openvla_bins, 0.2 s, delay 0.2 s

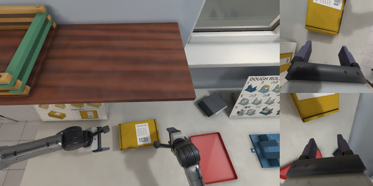R 163 221 667, -9 -8 99, -14 -99 -9, 60. L -176 234 650, 49 32 81, 16 88 -45, 80. Base. Head 0 63. Camera 846, 0 -45 -89

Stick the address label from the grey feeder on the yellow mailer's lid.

127 128 128 128 128 128 163 128 128 128 128 128 128 217 128 128 128 128 128
